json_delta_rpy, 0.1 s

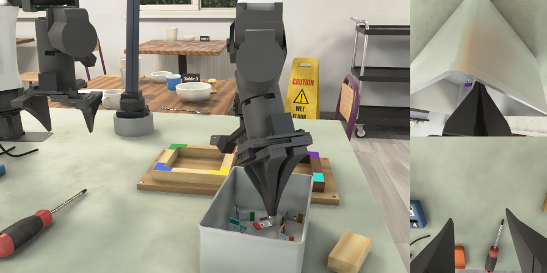R 268 -51 901, 4 -4 -100, -8 100 -4, 75. L 457 310 846, 50 21 -84, -37 93 1, 1. Camera 966 257 1133, -94 -7 -34, -7 100 -1

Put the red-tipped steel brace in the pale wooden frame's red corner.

{"left": {"position": {"x": -7.9, "y": -3.3, "z": 17.4}, "rotation": {"roll": -0.6, "pitch": 1.3, "yaw": -0.8}, "grip": 0.00}}
